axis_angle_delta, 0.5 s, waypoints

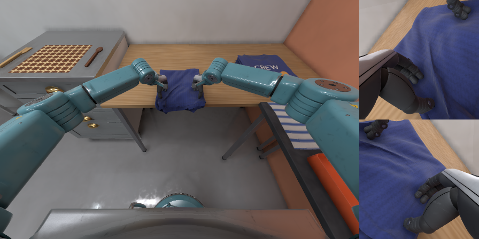R 668 -97 824, 1 0 -100, 97 25 0, 44, tips 15 18 125, 21 78 125, 4 76 125. L 667 93 823, 1 0 -100, -96 27 -1, 44, tips 15 -18 124, 21 -77 125, 4 -77 126. Base. Head 0 55. Camera 171 0 1276, 57 0 -82, 0 -100 0

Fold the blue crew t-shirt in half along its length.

right position: -1.8 0.0 -0.2; rotation: 0.13 0.42 -0.90 0.8; gripper: 4.4; thumb: 0.0 -0.1 0.0; index: 0.0 -0.2 0.0; middle: 0.0 0.0 0.0
left position: -1.6 0.0 -0.2; rotation: 0.11 0.73 -0.68 0.7; gripper: 4.6; thumb: 0.0 0.3 0.0; index: 0.0 0.0 0.0; middle: 0.1 0.0 0.0
base: 0.0 0.0 0.0
